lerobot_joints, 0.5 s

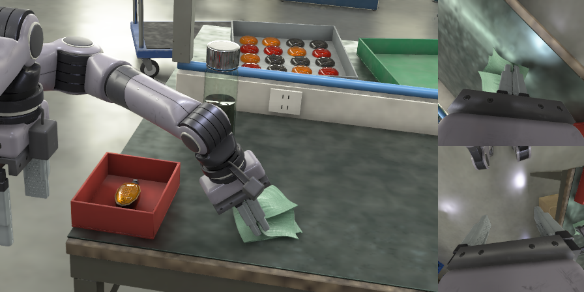R joints 111 3 -81 91 -69 99 -89, 339 37 978, 0 0 -100, 0 100 0, 94. L joints 79 51 -84 84 58 -74 155, 590 375 786, 42 23 -88, -78 -40 -48, 5. Torso joints 243. Camera 668 -635 1441, -13 88 -45, 98 18 6
{"right_j1.pos": 110.9, "right_j2.pos": 2.9, "right_j3.pos": -80.9, "right_j4.pos": 90.8, "right_j5.pos": -68.7, "right_j6.pos": 99.2, "right_j7.pos": -88.6, "right_grip.pos": 100, "left_j1.pos": 79.2, "left_j2.pos": 50.7, "left_j3.pos": -84.0, "left_j4.pos": 83.9, "left_j5.pos": 57.5, "left_j6.pos": -73.9, "left_j7.pos": 155.1, "left_grip.pos": 6, "t1.pos": 243.3}

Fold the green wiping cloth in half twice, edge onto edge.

{"right_j1.pos": 110.9, "right_j2.pos": 2.9, "right_j3.pos": -80.9, "right_j4.pos": 90.9, "right_j5.pos": -68.7, "right_j6.pos": 99.2, "right_j7.pos": -88.6, "right_grip.pos": 100, "left_j1.pos": 77.6, "left_j2.pos": 53.0, "left_j3.pos": -85.1, "left_j4.pos": 90.3, "left_j5.pos": 48.8, "left_j6.pos": -71.7, "left_j7.pos": 161.9, "left_grip.pos": 6, "t1.pos": 243.3}
